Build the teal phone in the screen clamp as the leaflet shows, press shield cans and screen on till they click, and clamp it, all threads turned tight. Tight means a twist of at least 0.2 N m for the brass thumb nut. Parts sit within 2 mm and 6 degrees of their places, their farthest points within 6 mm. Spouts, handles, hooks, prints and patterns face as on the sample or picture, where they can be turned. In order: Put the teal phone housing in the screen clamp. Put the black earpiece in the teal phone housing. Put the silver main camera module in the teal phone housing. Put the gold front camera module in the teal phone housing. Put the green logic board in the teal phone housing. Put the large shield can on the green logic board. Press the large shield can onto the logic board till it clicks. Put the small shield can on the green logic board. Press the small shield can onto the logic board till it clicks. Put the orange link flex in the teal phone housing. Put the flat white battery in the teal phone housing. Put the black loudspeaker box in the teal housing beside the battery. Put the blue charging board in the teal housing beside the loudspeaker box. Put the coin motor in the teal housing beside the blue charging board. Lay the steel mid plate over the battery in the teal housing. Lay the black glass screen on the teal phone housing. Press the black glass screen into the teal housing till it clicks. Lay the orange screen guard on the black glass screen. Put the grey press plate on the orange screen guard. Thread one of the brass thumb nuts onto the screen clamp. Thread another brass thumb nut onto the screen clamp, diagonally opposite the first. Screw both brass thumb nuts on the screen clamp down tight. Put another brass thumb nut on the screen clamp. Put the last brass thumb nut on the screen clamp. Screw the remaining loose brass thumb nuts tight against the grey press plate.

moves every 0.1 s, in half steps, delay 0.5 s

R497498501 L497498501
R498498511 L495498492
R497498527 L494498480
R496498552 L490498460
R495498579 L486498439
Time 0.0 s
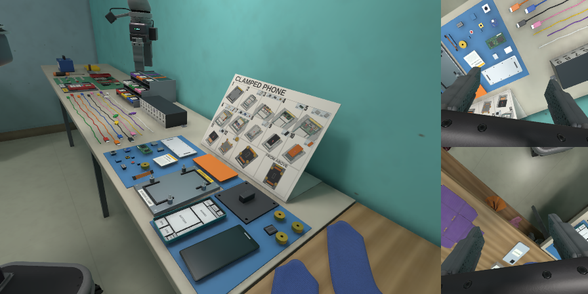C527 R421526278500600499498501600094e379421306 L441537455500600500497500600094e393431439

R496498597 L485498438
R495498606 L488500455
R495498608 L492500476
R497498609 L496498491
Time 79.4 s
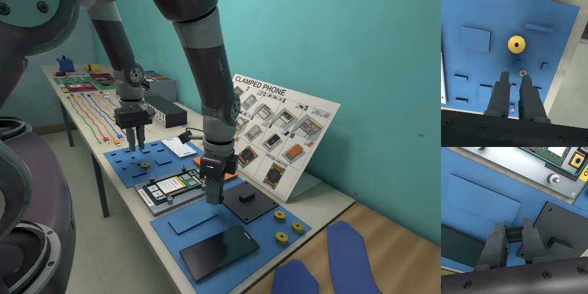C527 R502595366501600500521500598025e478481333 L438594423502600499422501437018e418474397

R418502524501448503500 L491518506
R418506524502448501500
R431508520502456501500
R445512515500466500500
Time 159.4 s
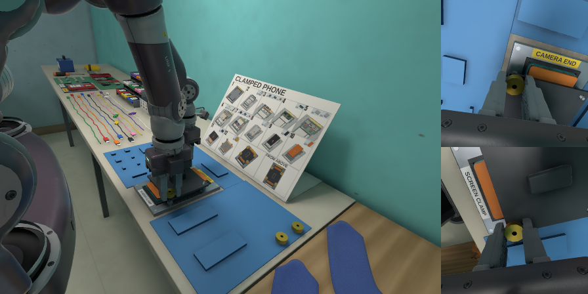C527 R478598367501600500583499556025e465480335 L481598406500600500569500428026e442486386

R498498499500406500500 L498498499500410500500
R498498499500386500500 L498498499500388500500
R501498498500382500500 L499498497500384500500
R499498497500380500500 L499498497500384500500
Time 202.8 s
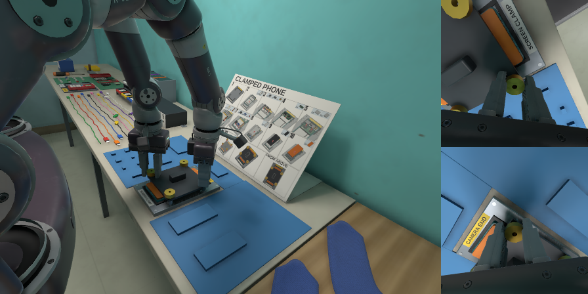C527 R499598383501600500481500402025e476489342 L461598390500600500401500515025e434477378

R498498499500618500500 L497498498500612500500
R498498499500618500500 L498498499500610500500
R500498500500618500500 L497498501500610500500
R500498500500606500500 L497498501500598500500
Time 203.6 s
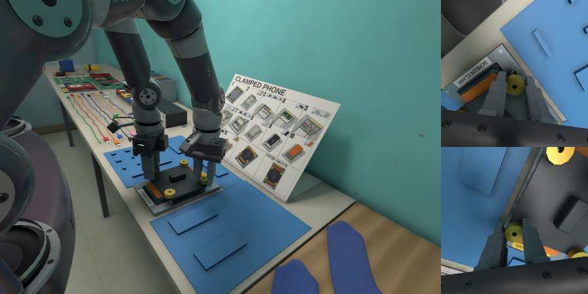C527 R499598383500600500413500549025e476489342 L462598390500600500534500594025e434477378

hold
R501498498501500498510 L497498501500500500510
hold
hold
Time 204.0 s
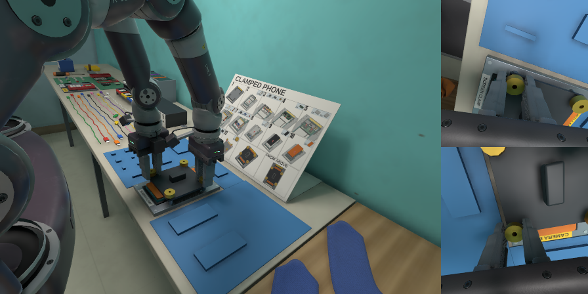C527 R499598383500600500441500581025e476489342 L462598390500600500568500573025e434477378

hold
R498498499500492500500 L498498499500492500500
R498498499500450500500 L498498499500454500500
R498498499500406500500 L499498497500412500500
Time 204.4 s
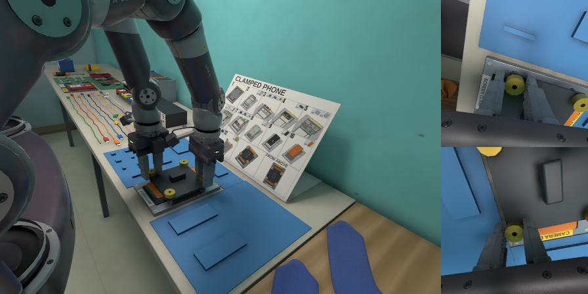C527 R499598383501600500442500581035e476489342 L461598390500600500569500573035e434477378

R498498499500386500500 L499498497500392500500
R499498497500382500500 L498498499500390500500
R499498497500382500500 L500500500500390500500
R498498499500380500500 L500500500500390500500
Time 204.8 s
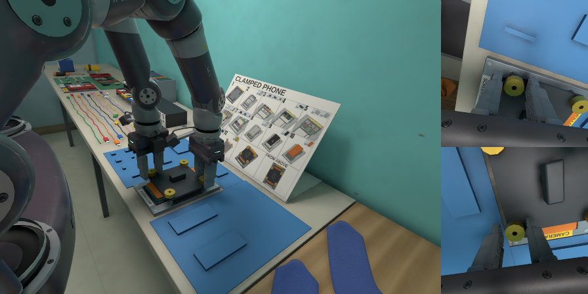C527 R499598384501600500430500571035e476489342 L461598390500600500557500582035e434477378

R498498499500380500500 L499498497500390500500
R498500499501380498500 L499498497500390500500
R499500497501382498500 L498498499500390500500
R499498497500382500500 L498498499500388500500
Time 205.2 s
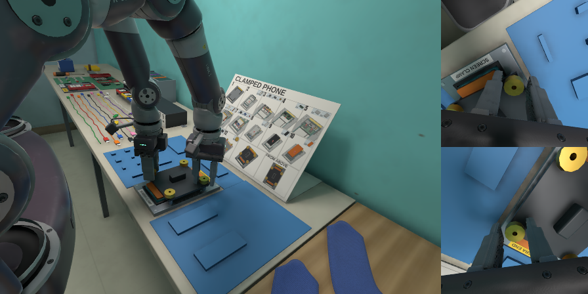C527 R499597383500600500400500493035e476489342 L461598390500600500480500598035e434477378

R498498499500382500500 L498498499500388500500
R498498499500382500500 L499498497500390500500
R498498499501380498500 L499498497500390500500
R500498500501384498500 L498498499500394500500
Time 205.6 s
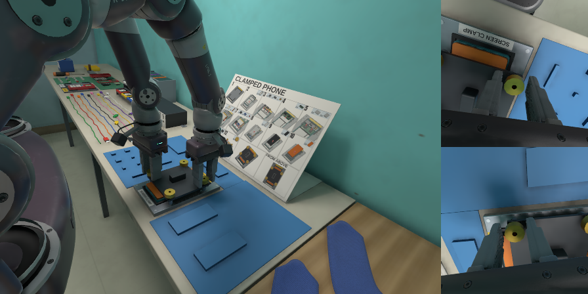C527 R499598383500600501444501417035e476489342 L461598390500600500414500552035e434477378

R499498497500408500500 L498498499500414500500
R499498497500434500465 L498500499500438500464
R498498499500464500500 L499500497501468498500
L499498497501490498500
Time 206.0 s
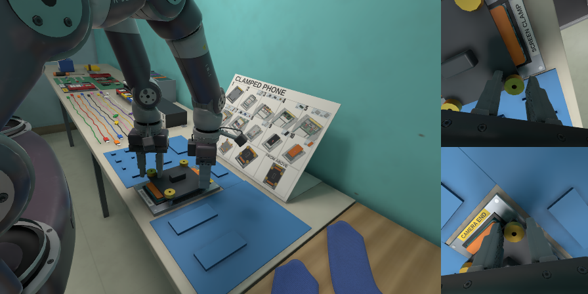C527 R499598383500600500529500404035e476489342 L461598390500600500404500471035e434477378

hold
R499498497500510500500 L499498497500508500500
R499498497500550500500 L499498497500546500500
R499498497500594500500 L499498497500588500500
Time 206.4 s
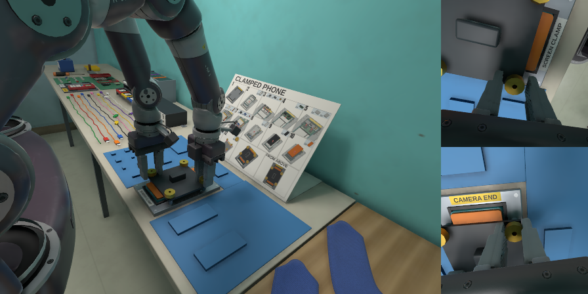C527 R499598383500600500572500431024e476489342 L461598390500600500428500430026e434477378

R499498497500614500500 L499498497500608500500
R499498497500618500500 L499498497500610500500
R499498497500618500500 L499498497500610500500
R499498497500618500500 L498498499500610500500
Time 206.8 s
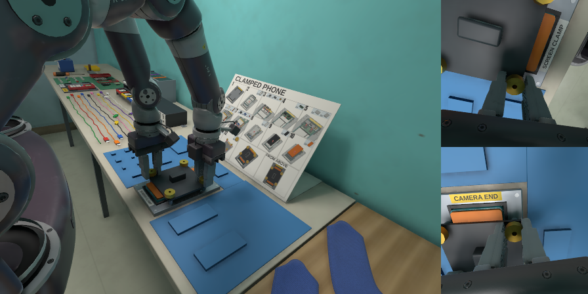C527 R499598383500600500568500426024e476489342 L461598390500600500425500434026e434477378

R499498497500620500500 L498498499500610500500
R499498497500620500500 L497498498500612500500
R499498497500618500500 L497498498500610500500
R499498497500618500500 L497498498500610500500
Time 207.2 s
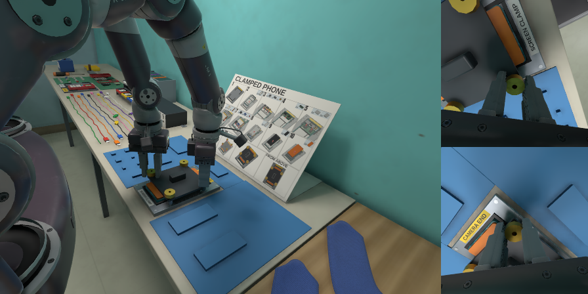C527 R499598384500600500490500400024e476489342 L461598390500600500400500507026e434477378

R499498497500620500500 L497498498500610500500
R499498497500620500500 L497498498500610500500
R499498497500618500500 L496498500500610500500
R499498497500614500500 L496498500500606500500
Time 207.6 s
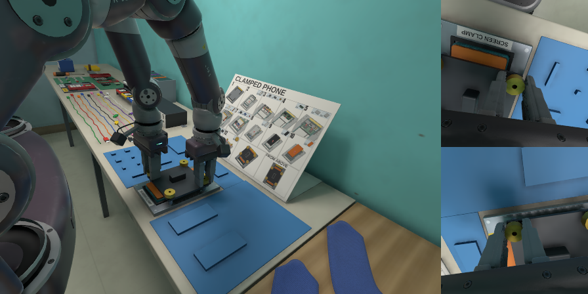C527 R499598384501600500411501454024e476489342 L462598390500600500446500584026e434477378

R499498497500594500500 L497498501500586500500
R499498497500566500500 L497498501500562500500
R499498497500536500500 L497498501500534500500
hold
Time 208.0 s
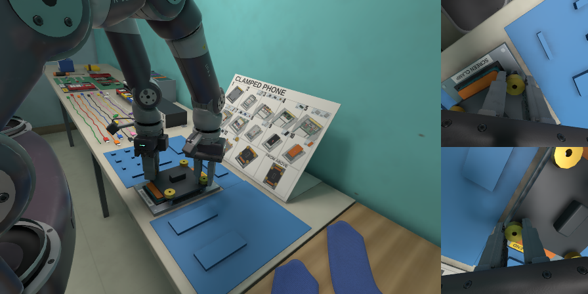C527 R499598384501600500409500541024e476489342 L462598390500600500525500597026e434477378

hold
hold
R499498497500498500511 L497498501500500500510
L497498501500500500509
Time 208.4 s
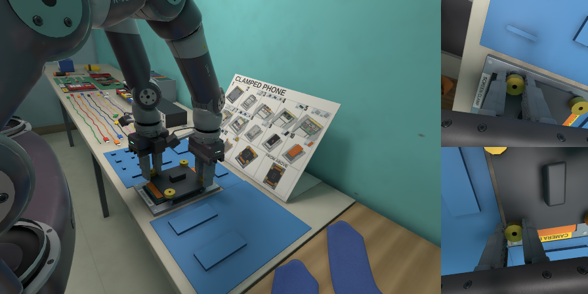C527 R499598384501600500441500581024e476489342 L462598389500600500568500574026e434477378

hold
hold
R498498499500474500500 L498498499502474501500
R498498499500426500500 L498498499500430500500
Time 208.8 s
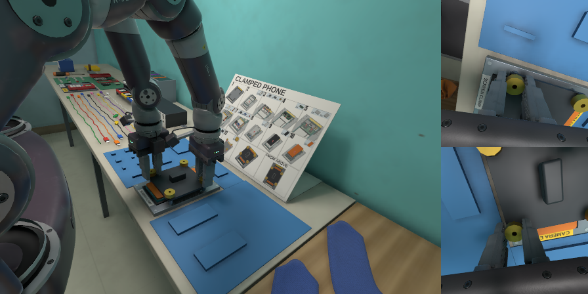C527 R499598384501600500442500581025e476489342 L462598389501600500568500573026e434477378

R498498499500392500500 L498498499500400500500
R498498499500382500500 L498498499500390500500
R498498499500382500500 L501498498500390500500
R501500498500382500500 L499498497500390500500
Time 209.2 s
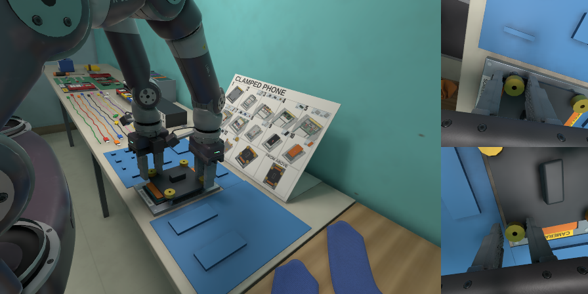C527 R499598383501600500440500580035e476489342 L461598390500600500567500575035e434477378

R501500498500382500500 L499498497500390500500
R498498499500382500500 L498500499500390500500
R498498499500380500500 L498500499500390500500
R498498499501380498500 L498498499500390500500
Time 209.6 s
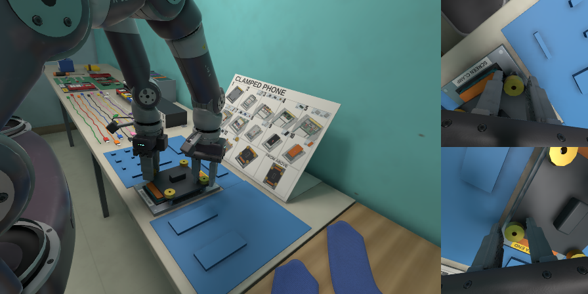C527 R499598383500600500400500503035e476489342 L461598390500600500490500599035e434477378

R499498497501382498500 L498498499500390500500
R499498497500382500500 L499498497500392500500
R498498499500382500500 L499498497500392500500
R498498499500382500500 L500498500501390498500
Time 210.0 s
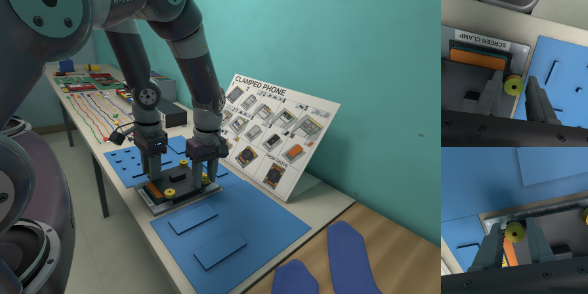C527 R499598383500600500427500432035e476490342 L461598390500600500426500568035e434477378

R498498499500396500500 L500498500501404498500
R498498499500424500500 L498498499500430500500
R499498497500456500465 L499498497500458500465
R499498497500480500500 L499498497500482500500
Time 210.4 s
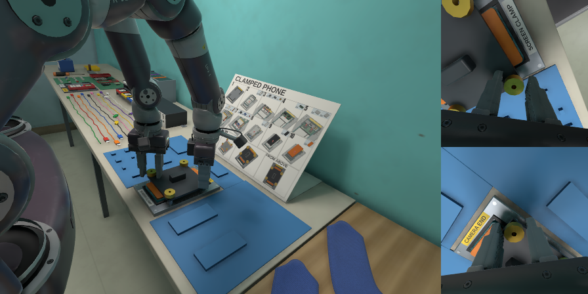C527 R499598383501600500518500402035e476489342 L461598390500600500402500482035e434477378

hold
hold
R501498498500528500500 L498498499500526500500
R501498498500576500500 L498498499500568500500
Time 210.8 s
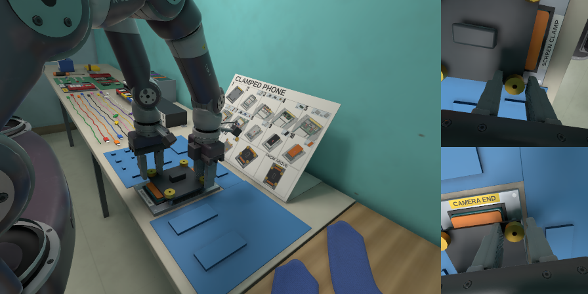C527 R499598383501600500569500428033e476489342 L461598390500600500425500434033e434477378

R501498498500608500500 L498498499500598500500
R501498498500618500500 L498498499500610500500
R499498497501620498500 L498498499500612500500
R499498497501620498500 L498498499500612500500
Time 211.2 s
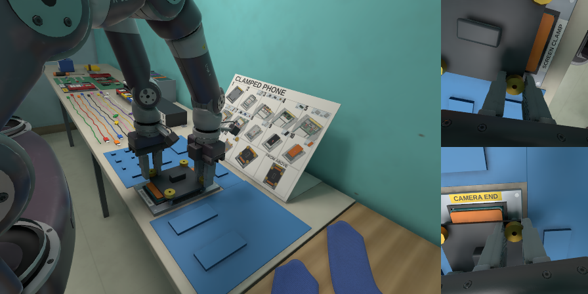C527 R499598383501600500566500424025e476489342 L461598390500600500422500438026e434477378

R498498499500618500500 L498498499500610500500
R498498499500618500500 L498498499500610500500
R498498499500620500500 L498498499500610500500
R498498499500620500500 L498498499500610500500
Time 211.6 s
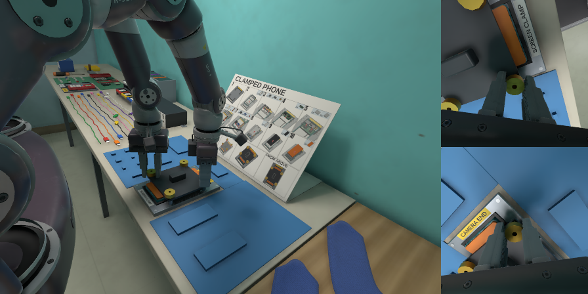C527 R499598383500600500487500401024e476489342 L461598390500600500401500510026e434477378

R498498499500620500500 L498498499500610500500
R498498499500618500500 L498498499500610500500
R500498500500618500500 L498498499500610500500
R500498500500618500500 L498498499500610500500
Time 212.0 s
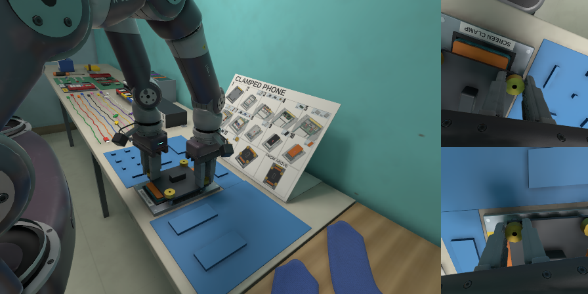C527 R499598383501600500415501447024e476489342 L461598390500600500440500580026e434477378

R500498500500604500500 L497498501500596500500
R501498498500576500500 L497498501500570500500
R501498498500546500500 L497498501500542500500
R501498498500520500500
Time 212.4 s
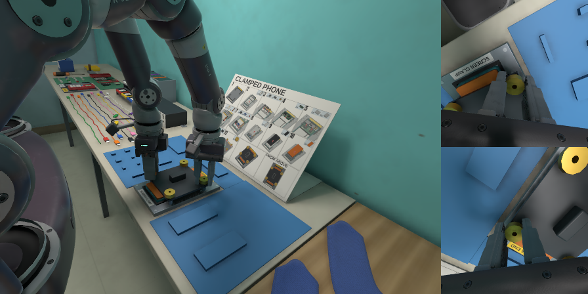C527 R499598383501600500402501522024e476489342 L461598390500600500508500600026e434477378

hold
L497498501500500500500
hold
hold
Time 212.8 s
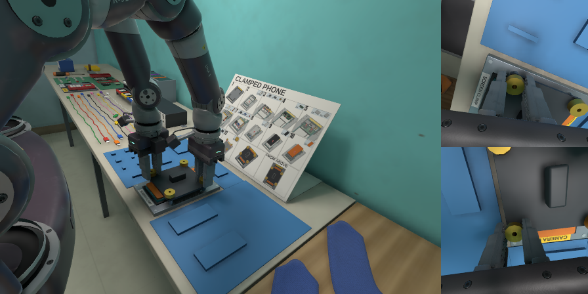C527 R499598383500600500440500580024e476489342 L461598390500600500566500575026e434477378

R501498498500498500511 L497498501500498500510
L497498501500498500509
hold
hold
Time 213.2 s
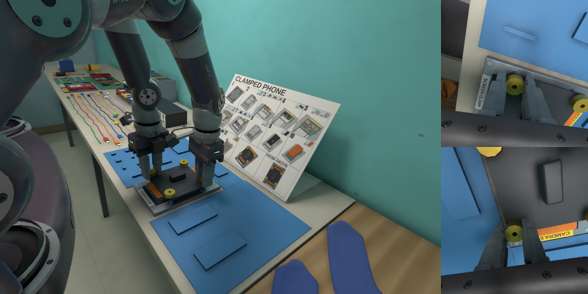C527 R499598383500600500442500581024e476489342 L461598390500600500568500573026e434477378

R498498499500492500500 L499498497500492500500
R498498499500452500500 L499498497500456500500
R498500499500406500500 L498500499500414500500
R498500499500386500500 L498500499500396500500
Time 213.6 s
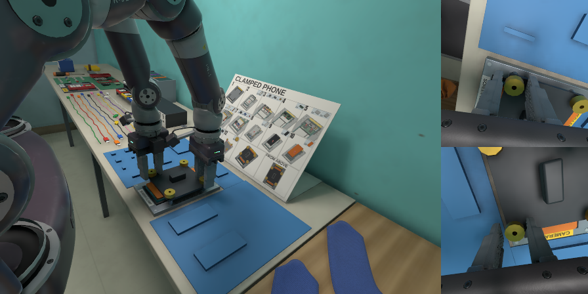C527 R499598383500600500441500581035e476489342 L461598390500600500568500574035e434477378

R498498499500382500500 L498498499500392500500
R499496497500380500500 L499498497500392500500
R499498497500380500500 L499498497500390500500
R498498499500382500500 L500498500500392500500
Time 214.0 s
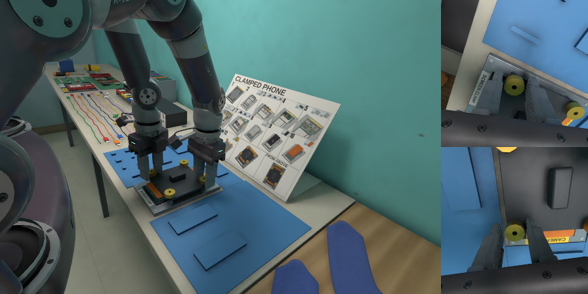C527 R499598384500600500417500555035e476490342 L461598390500600500540500592035e434477378

R498498499500382500500 L500498500500392500500
R498498499500380500500 L498498499500392500500
R499498497500382500500 L499498497500392500500
R499498497500382500500 L499498497500390500500
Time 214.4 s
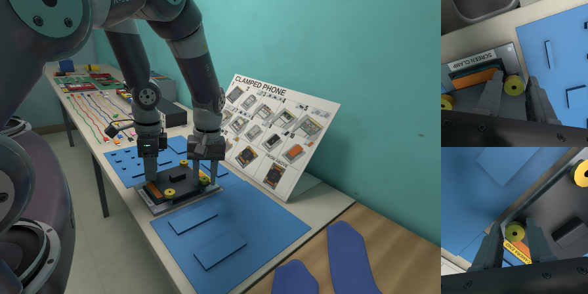C527 R499598383500600500405500470035e476489342 L461598390500600500461500592035e434477378

R498498499502382501500 L498498499500392500500
R498498499502382501500 L498498499500392500500
R499498497500386500500 L498498499500396500500
R499498497501408498500 L498498499500416500500
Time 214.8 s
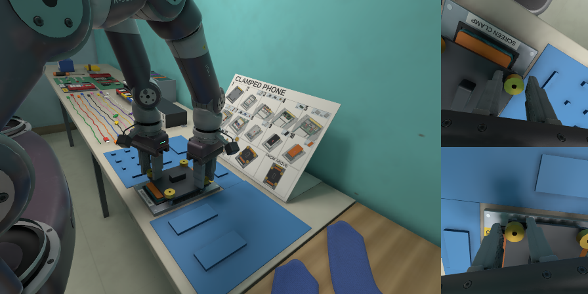C527 R499598383501600500463500407035e476489342 L461598390500600500406500535035e434477378

R500498500501436498465 L498500499501442498465
R498498499500466500500 L499500497501470498500
L499498497500490500500
hold
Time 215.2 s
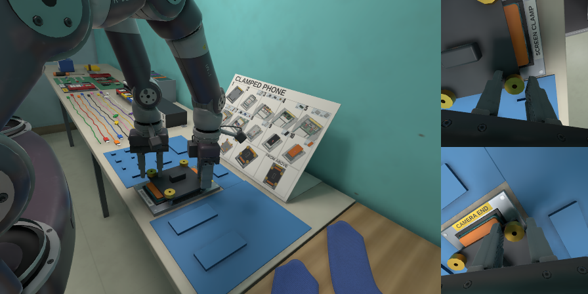C527 R499598383500600500548500412035e476489342 L461598390500600500410500457035e434477378

R499498497500508500500 L499498497500508500500
R499498497500550500500 L499498497500546500500
R499498497500594500500 L499498497500586500500
R499498497500614500500 L499498497500604500500
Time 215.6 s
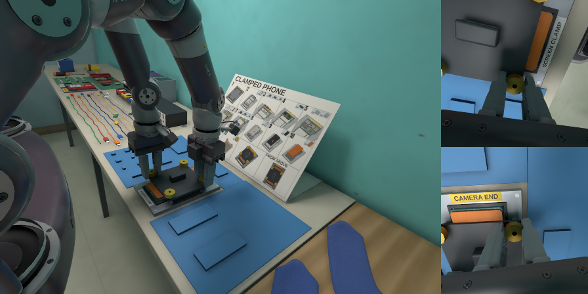C527 R499598384501600500572500431025e476489342 L461598390500600500425500434025e434477378

R499498497500618500500 L499498497500606500500
R499498497500618500500 L499498497500606500500
R499498497500618500500 L499498497500606500500
R498498499500620500500 L498498496500608500500
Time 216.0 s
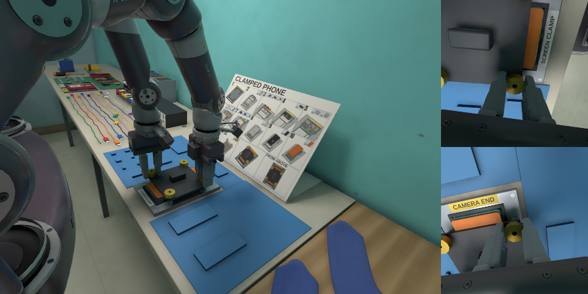C527 R499598384501600500543500410025e476489342 L461598390500600500408500462025e434477378

R498500499500620500500 L497498498500608500500
R498498499500620500500 L497498498500608500500
R498498499500618500500 L497498498500606500500
R498498499500618500500 L497498498500606500500
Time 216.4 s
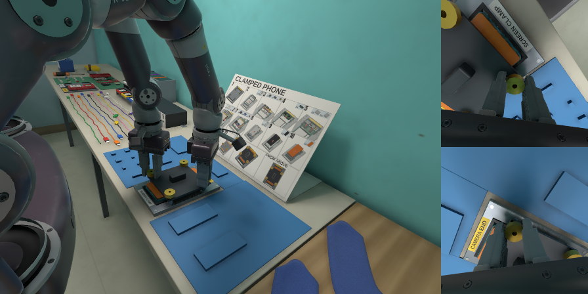C527 R499598383500600500468500405025e476489342 L461598390500600500405500530025e434477378

R498498499500618500500 L497498498500606500500
R500498500500618500500 L496498500500608500500
R501500498500614500500 L496498500500604500500
R501498498500592500500 L496498500500582500500
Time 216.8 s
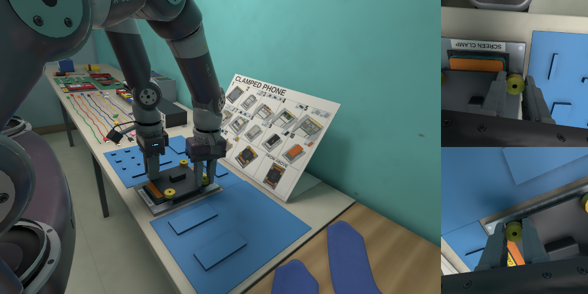C527 R499598383500600500403500477024e476489342 L462598390500600500465500594025e434477378

R501498498500564500500 L497498501502558501500
R501498498500534500500 L497498501502530501500
hold
hold
